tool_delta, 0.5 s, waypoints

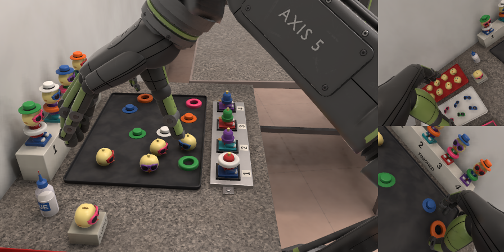R -122 458 951, 1 100 0, -98 1 -21, 52, tips 15 13 124, 24 80 125, 6 80 126, -10 40 66, -21 39 59. L -73 228 352, 0 100 0, 100 0 -8, 96, tips 15 12 123, 21 -106 124, 4 -106 125, -13 -107 122, -28 -104 102. Base. Camera 530, 0 54 84, 100 0 0

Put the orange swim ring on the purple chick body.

R466512502500499501499t500500500i500499500m500500500r500500500l500500500 L500500500500500500500 B500499500
